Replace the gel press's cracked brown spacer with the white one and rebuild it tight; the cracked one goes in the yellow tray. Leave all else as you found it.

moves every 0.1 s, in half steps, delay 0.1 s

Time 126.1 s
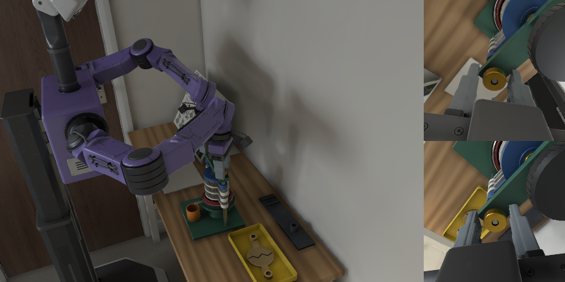C532 R499684500500600500524500597039e456626428 L487684537500600500445500417039e432615600

R500500500502358500500 L500498500500358502500e484462473
R500500500500358500500 L500498500500358500500
R500500500500358500500 L500500500500358500500
R500500502500366500500 L500500502500366500500e482466469
R500500502500404500500 L500500500500404500500
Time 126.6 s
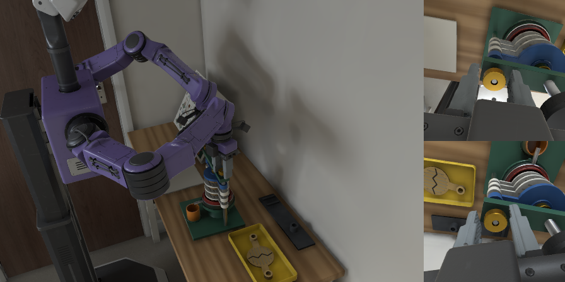C532 R499684500500600500428500569039e456628427 L487684537500600500544500410039e429606594

R500498500500458500480 L500498500500458500480
R500500500500530500500 L500500500500530500500
R500500500500588500500e498500498 L500500500500588500500e513524523
R500500500500624500500 L498500502500624500500
R500500500500638500500 L498500502500638500500
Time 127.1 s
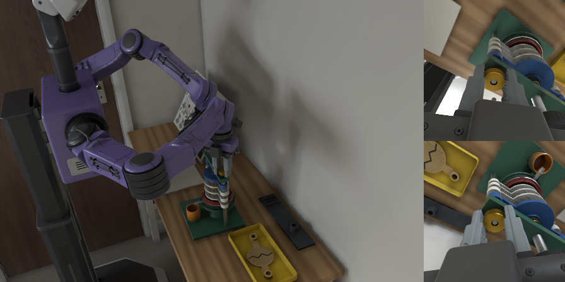C532 R499684500500600500416500554026e457629427 L487684537500600500561500421026e428604592

R500500500500642500490 L498500502500642500500e518542535
R500500500500642500500 L500500502500644500490
R500500500500642500500 L500500502500642500500
R500500500500642500500 L500500502500642500500e516546525
R500500500498642500500e500490502 L500500502500642500500
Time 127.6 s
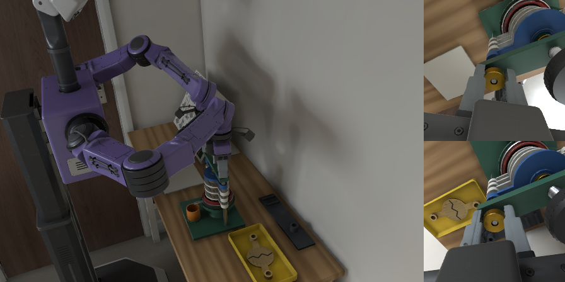C532 R499684500500600500502500600026e456627427 L487684537500600500463500407025e432613598

R500500500498642500500 L500500502500642500500
R500500500498642500500 L500500502500642500500e511548517
R500500500500642500500 L500500502500642500500
R500500500498642500500 L500500502500642500500e509546511
R500500500498642500500e498488500 L500500502500642500500
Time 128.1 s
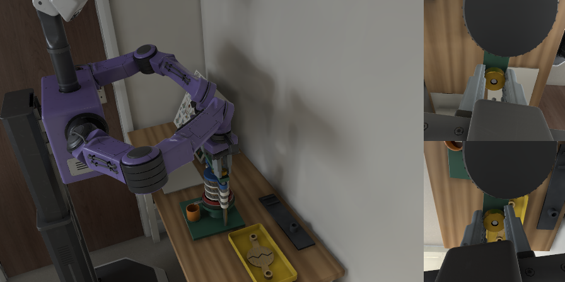C532 R499684500500600500588500548026e456624428 L487684537500600500401500485025e434623603

R500500500500644500500 L500500502500640500500
R500500500500642502500 L500500502500640500500e504546506
R500500500500642502500 L500500502500642500500
R500500500500642502500e498484504 L500500502500642500500e504548502
R500500500500642500500 L500500502500642500500
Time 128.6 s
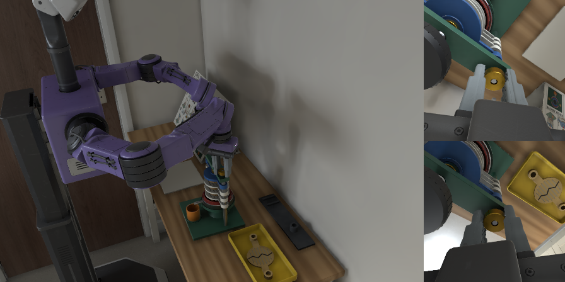C532 R499684500500600500585500448026e455621428 L487684537500600500438500578025e436632604

R500500500500642502500 L500500502500642500500e500546498
R500500500500642502500 L500500502500642500500
R500500500500636502500e496480506 L500500502500634500500e498544492
R500500500500596500500 L500500502500596500500
R500500500500552500500
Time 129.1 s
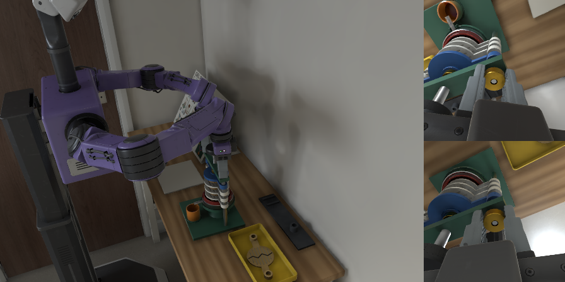C532 R499684500500600500499500400026e455617429 L487684537500600500536500593025e436641603

hold
L500500502500504500500
hold
hold
R500500500500452500512 L500500502500452500513
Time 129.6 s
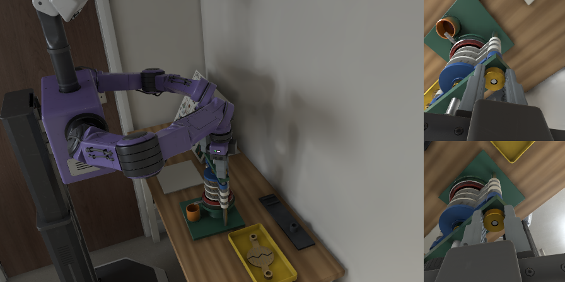C532 R499684500500600500476500403026e455616430 L487684537500600500556500583025e436643602

R500500500500406500500 L500500502500406500500e499472510
R500500500500372500500e506524496 L498500502500370500500
R500498500500362500500 L498500500500362500500
R498500500500358500500 L498500498500360500500e496458508
R500498500500358500500 L500498500500358500500
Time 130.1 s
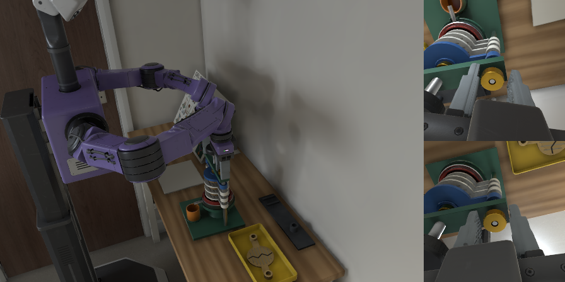C532 R499684500500600500537500407038e455619429 L487684537500600500496500600038e436638604

R498500500500358500500 L500498500500358500500e498458498
R500500500500358500500 L500498500500358500500
R500500500502358500500 L500500500500358500500e494458498
R500500500502358500500 L498500500500358500500
R500500500500358500500e502520496 L498500500498358500500e494458494
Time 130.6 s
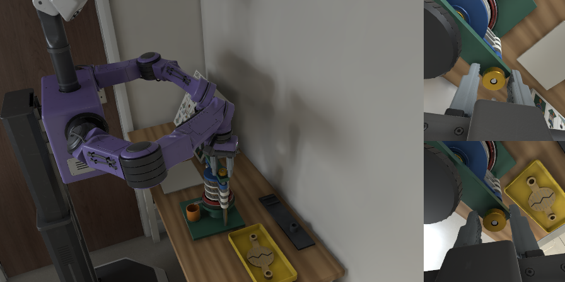C532 R499684500500600500599500486038e456622428 L487684537500600500412500547038e435628604

R500500500500358500500 L500498500500358500500
R500500502500358500500 L500500500500358500500e491460489
R500498500500358500500 L500498500500358500500
R498500500502358500500 L500500500498358500500e491460485
R498500500502358500500 L500500502498358500500
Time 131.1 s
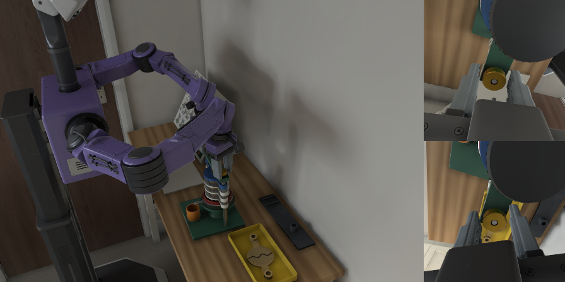C532 R499684500499600500562501579038e456625428 L487684537500600500415500447038e434619601

R498500500502358500500 L500500502498358500500e487458479
R500500500500358498500 L500498500500360500500
R500498500500358498500 L500498500500360502500e484462473
R500500500500358500500 L500498500500358500500
R500498500500358500500e502516498 L500500500500358500500e484468471
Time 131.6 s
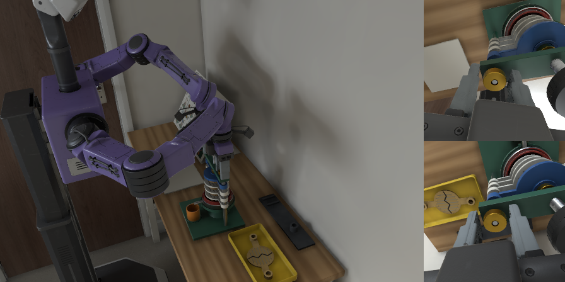C532 R499684500500600500463500593038e456628427 L487684537500600500503500400038e430609596

R500500500500366500500 L500500502500366500500
R500500500502404500500 L500500502500406500500
R500500500500456500480 L500498502500456500480
R500500500500530500500 L498500500500528500500
R500500502500588500500 L498500500500588500500e514522525
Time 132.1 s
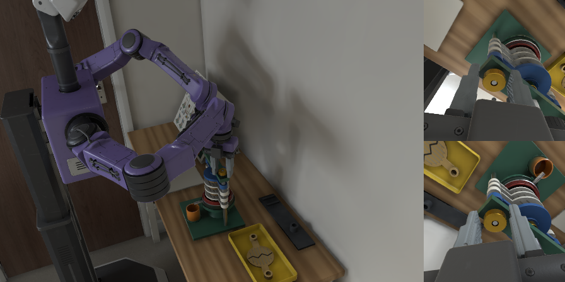C532 R499684499500600500407500536026e456630427 L487684537500600500575500434027e427604591

R500500502500624500500 L498500500500626500500
R500500500500638500500 L500500502500640500500
R500500500500642500500 L500500502500642500490e518542533
R502500500500644500490 L500500502500642500500
R502500500500644500500e500494502 L500500502500642500500e516548531
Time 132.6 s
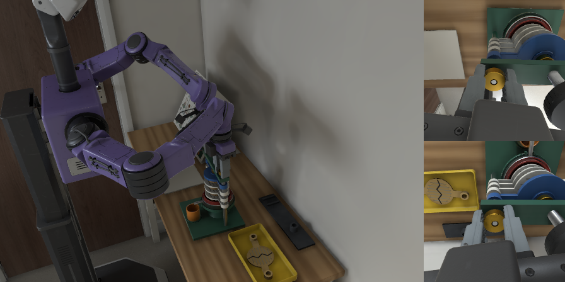C532 R499684500500600500461500592025e456628427 L487684537500600500505500400025e430609596

R502500500500644500500 L500500502500642500500
R502500500500644500500 L500500502500644500500e513548523
R502500500500644500500 L500500502500644500500
R502500498500644500500 L500500502500642500500e511548517
R502500498500644502500 L500500502500642500500
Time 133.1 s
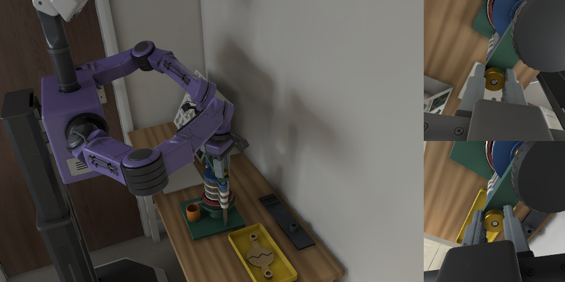C532 R499684500500600500560500580025e456626428 L487684537500600500416500446025e433619601

R500500498500644502500 L500500502500642500500e509546511
R500500498500644500500e500490502 L500500502500642500500e506548508
R500500498498644500500 L500500502500642500500
R500500498498644502500 L500500502500642500500e504548506
R500500498498644502500 L500500502500642498500
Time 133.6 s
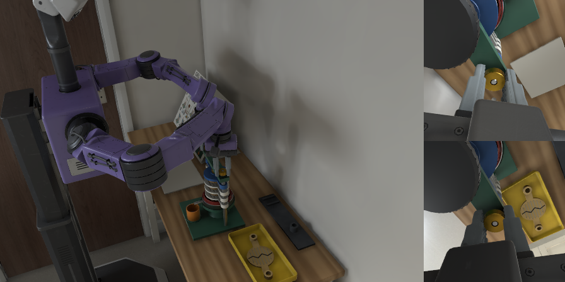C532 R499684500500600501599500487025e456623428 L487684537500600500411500546025e435628604

R500500498498644502500 L500500502500642498500e502548504
R498500498498642502500 L500500502500642498500
R498500498500642502500e498484504 L500500502500642498500e502546498
R498500498500644502500 L500500502500642498500
R498500498500636502500 L500500502500634498500e500546494
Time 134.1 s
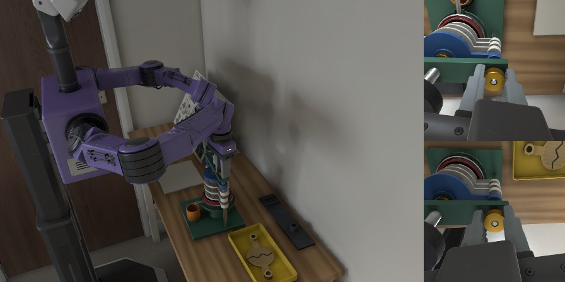C532 R499684500500600500539500408025e455619429 L487684537500600500496500600025e436638603

R498500498500598502500 L500500502500594498500
L500500502500550500500
R498500500500520500500
hold
hold
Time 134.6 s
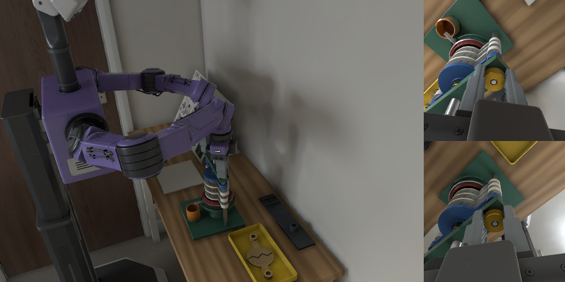C532 R499684500500600500478500403025e455616430 L487684537500600500555500584025e436644602

hold
R498500500500454500514 L500500502500452500514
R498500500500406500500e504520496 L500500502500406500500e500472508
R498500500500372500500 L500500502500370500500
R500500500500362500500 L500498500500362500500e498460508
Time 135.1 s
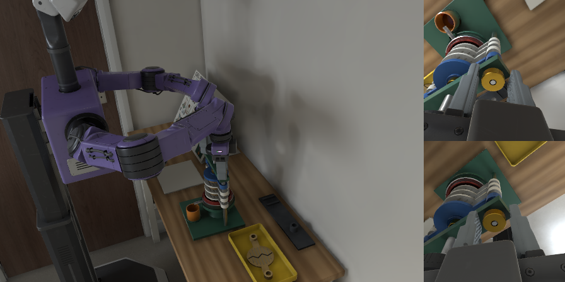C532 R499684500500600500498500400039e455617429 L487684537500600500536500593039e436641603

R500500500500360500500 L500498500500358500500
R500500500500358500500e504520498 L498498500500358500500e500460502
R500500500500358500500 L498500500500358500500
R500500500500358500500 L500500500500358500500e496460498
R500500500500358500500 L500500500500358500500
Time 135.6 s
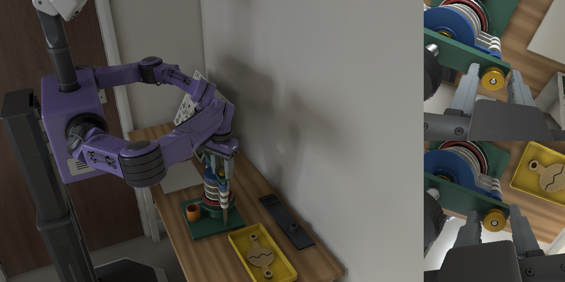C532 R499684500500600500585500447039e455621428 L487684537500600500438500579039e436632604

R498500500500358500500 L500500500498358500500e496456494
R498500500500358500500 L500500500500358500500
R498500500500358500500e502518498 L500498500500358500500e493460490
R500500500500358500500 L500498500500358500500
R500500500502358500500 L498500500498360500500
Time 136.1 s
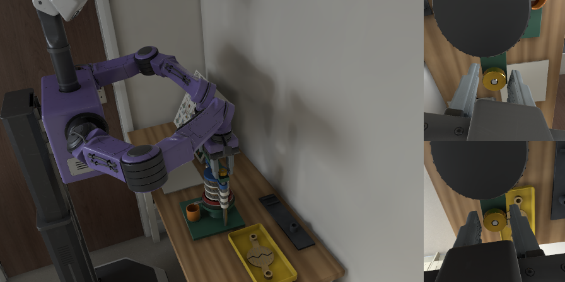C532 R499684500499600500588501547039e456624428 L487684537500600500401500486039e434622602

R500500500502358500500 L498500500498360500500e489458487
R500498500502358500500 L498500502498358500500
R500498500500358498500 L500498502500358502500e487462479
R500498500500358498500 L500498500500358502500
R500500500500358500500 L500500500500358502500e486464473
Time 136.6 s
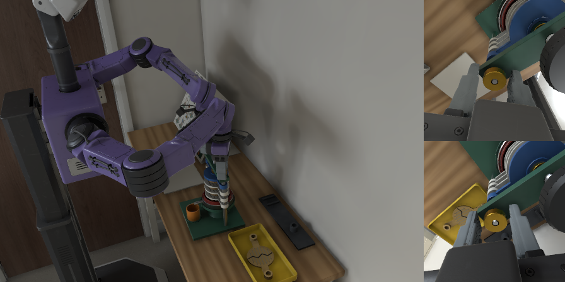C532 R499684500499600500514500599039e456627427 L487684537500600500453500412039e432613599

R500500500500358500500 L500500500500358500500
R500500500500358500500 L500500500500358500500
R500500502502366500500 L500498502500366500500e482464469
R498500500502404500500 L500498500500406500500
R500500500500456500479e500508498 L500498500500458500480
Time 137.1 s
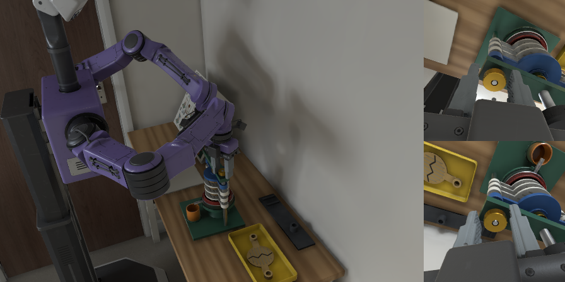C532 R499684500500600500416500554039e456629427 L487684537500600500561500421039e428605592

R500500500500528500500 L500500500500530500500
R500500502500588500500 L500500502500588500500e512522525
R500500502500626500500 L500500502500624500500
R500500502500640500500 L500500502500638500500e518540537
R500500500500642500500 L500500502500642500500
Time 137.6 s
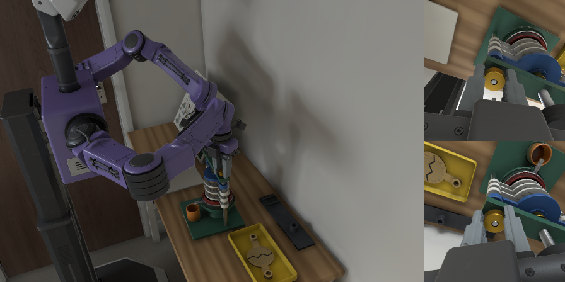C532 R499684500500600500428500569025e456629427 L487684537500600500544500410026e429606594

R500500500500642500490e500494502 L500500502500642500490
R500500500500642500500 L500500502500642500500e516544527
R500500500500642500500 L500500502500642500500
R500500500500642500500 L500500502500642500500e513548523
R500500500500642502500 L500500502500642500500
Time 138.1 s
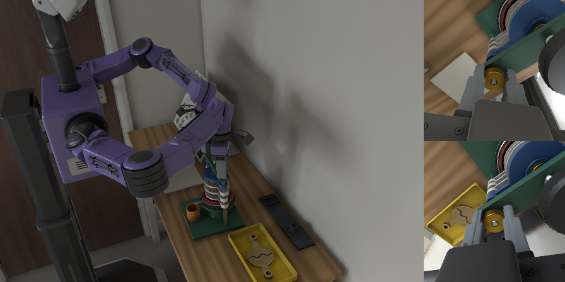C532 R499684500500600500523500597025e456627427 L487684537500600500445500417026e433615600

R500500498500642502500 L500500502500642500500e511548515
R500500498500642502500 L500500502500642500500
R500500498500642502500 L500500502500642500500e507548514
R500500498498642502500 L500500502500642500500
R500500498498642502500e500488504 L500500500500640500500e506548508
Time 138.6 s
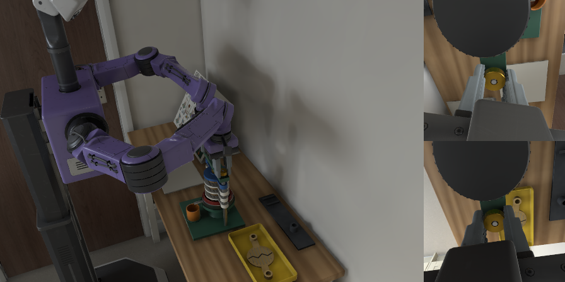C532 R499685500500600500596500529025e456624428 L487684537500600500400500506026e435625603

R500500498500642502500 L498500500500642500500
R500500498500642502500 L498500500500642500500e504548502
R500500498500642502500 L498500500500642500500
R500500498500642502500 L498500500500642500500e502546500
R498500498500642502500 L498500500500642500500
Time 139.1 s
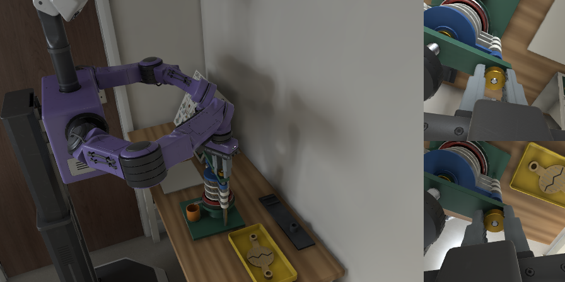C532 R499685500500600500573500431025e455621428 L487685537500600500455500589025e436635604

R498500498500642502500e498482504 L496500502500642500500e502546498
R498500498500636502500 L496500502500634500500
R498500498500596502500 L496500502500596500500
R498500500500552500500
L498500504500518500500
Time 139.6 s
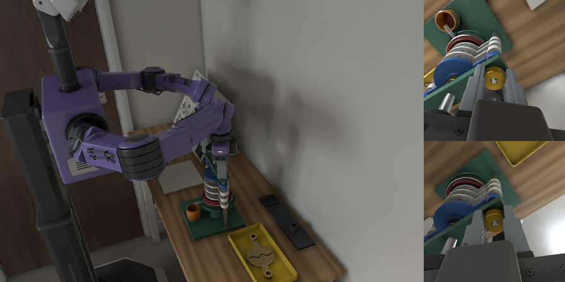C532 R499685500500600500484500401025e455617429 L487685537500600500549500587025e436643602

hold
hold
hold
R498500500500452500514 L498500504500452500513e500492504
R498500500500406500500 L498500504500406500500
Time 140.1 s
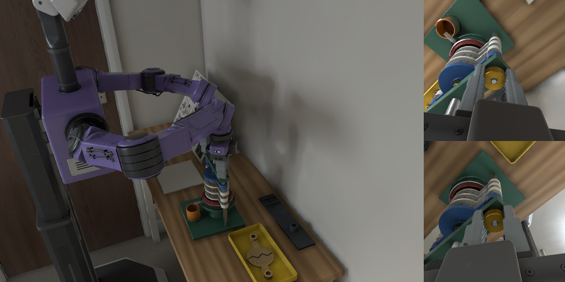C532 R499685500500600500476500403025e455616430 L487685537500600500556500583025e436643602

R498500500500370500500e504526494 L496500500500370500500e500464508
R500500500500360500500 L498500498500362500500
R500500498500358500500 L500500498500358500500e500460502
R500500500500358500500 L500498500500358500500
R500500500500358500500 L498498500500358500500e496458502
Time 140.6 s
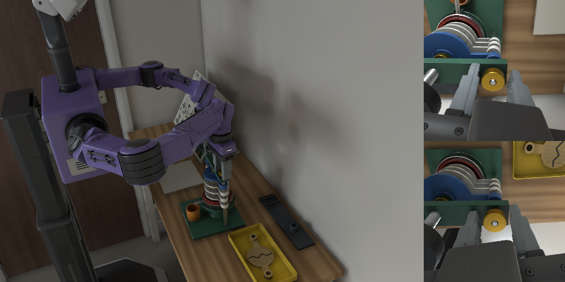C532 R499685500500600500547500412039e455620429 L487685537500600500486500599038e436636604

R500500500500358500500 L498498502500358500500
R500500500500358500500 L500500500498358500500e496460498
R500500500500358500500 L500500500498358500500
R500500500500358500500 L500500500500358500500e494460492
R498500500500358500500 L500498500500358502500
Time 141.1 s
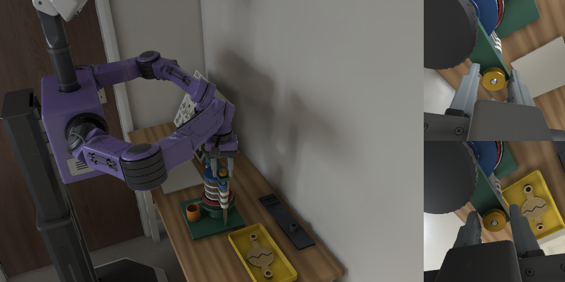C532 R499685500500600500600500507039e456623428 L487685537500600500404500527038e435627604

R498498502502358500500 L500500500500358502500e491458487
R498498500502358500500e502518498 L500498500500358500500
R500500500502358500500 L500500500500360500500
R500500500500358500500 L500500500500360500500e487458483
R500500500500358498500 L500500500498358500500
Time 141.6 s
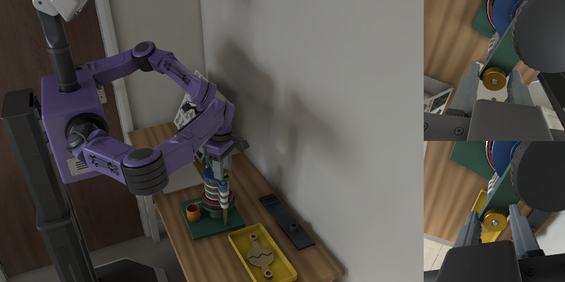C532 R499685500499600500544500590039e456626428 L487685537500600500428500430038e433617601

R500500500500358498500 L498498500498358500500e487460479
R500500500502358500500 L498498502500358500500
R500500500502358500500 L498498502500358500500e484462473
R500500500500358500500 L500500500500358500500
R500500500500366500500 L500500500500366500500
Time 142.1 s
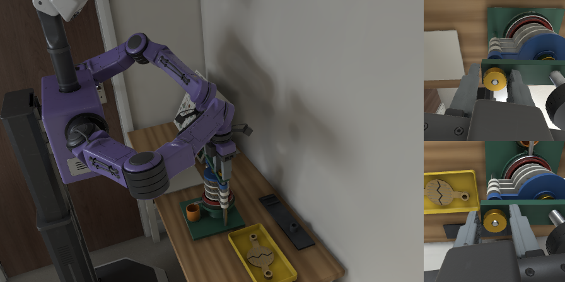C532 R499685500500600500444500583039e456629427 L487685537500600500524500403038e430608596

R500498500500406500500 L500500500500406500500
R500500500500458500480 L500498502500458500480
R500500500500530500500 L500500502500530500500e507512514
R500500500500586500500 L500500502500588500500
R500500500500624500500e498498498 L500500502500624500500
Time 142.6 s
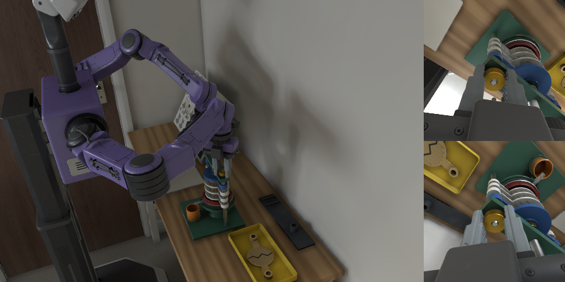C532 R499685500500600500409500541026e456629427 L487685537500600500572500431026e428604591

R500500500500638500500 L500500502500638500500e520540535
R500500500500642500490 L500500502500642500490
R500500500500642500500 L500500502500642500500e518544531
R502500500498644500500 L500500502500642500500
R502500500498644500500 L500500502500642500500e514546525
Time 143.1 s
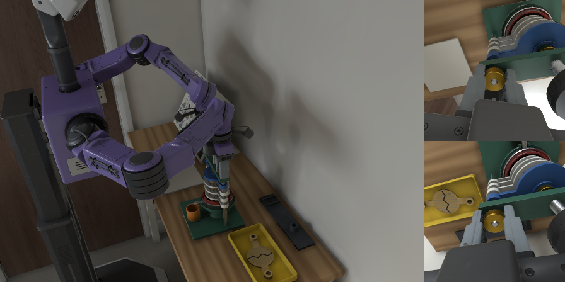C532 R499685500500600500481500598026e456628427 L487685537500600500484500401025e431612598

R502500500498644500500 L500500502500642500500
R502500498498642500500 L500498502500642500500e511548519
R500500498500642500500 L500498502500642500500
R500500498500642500500e498492500 L500498502500642500500e509548513
R500500498500644500500 L500498502500644500500
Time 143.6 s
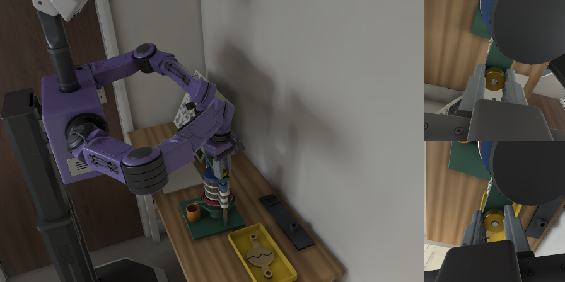C532 R499685500500600500576500565026e456625428 L487685537500600500407500464025e434621602

R500500498498644500500 L500498502500646500500e507548510
R500500498498646500500 L500498500500648498490
R500500500500646500490e500486504 L500500498500646500490e504550502
R500500500500646500500 L498500500500646500500
R500498500500644500500 L498500500500644500500e504548498
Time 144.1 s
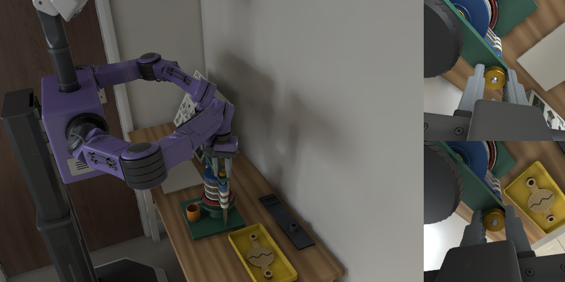C532 R499685500500600500595500468026e456622428 L487684537500600500422500563026e436631604

R500498500500644500500 L498500500500644498500
R500498500500646500500e498484504 L498502500500644498500e502546498
R502498500500646500500 L498502502500644500500
R502498500500636500500 L498502502500636500500e500546492
R502500500500598500500 L500502502500600500500
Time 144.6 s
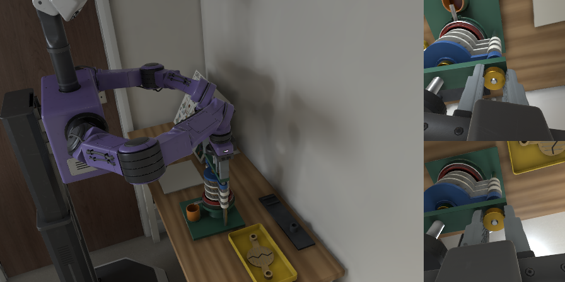C532 R499685500500600500519500402027e455619429 L487684537500600500515500599027e436640603

hold
hold
R500500498500506500500
hold
hold
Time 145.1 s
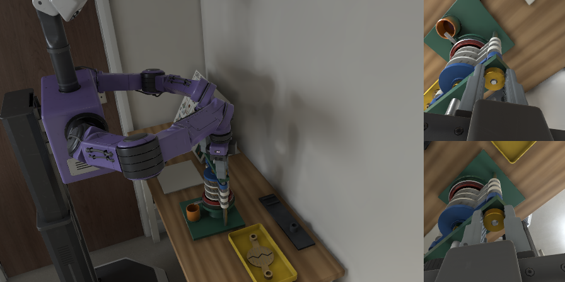C532 R499685500500600500477500403026e455617429 L487684537500600499556501583025e436644603

R500500500498500500512 L500502502502500500513
hold
R500500500
L500500500500498500500
R500490500 L500490500
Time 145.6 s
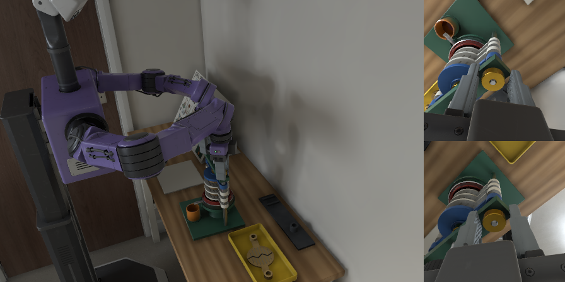C532 R499685500500600500476500403038e455616430 L487685537500600500556500583038e436644602

R498476500 L498476500
R500454494502494500500 L494454504500494500500
R499432482500486500500 L487434515500486500500
R499424458500468500500e470514470 L474424536500468500500e495446544
R498428428500446500500e461540454 L455428559500448500500e483442575
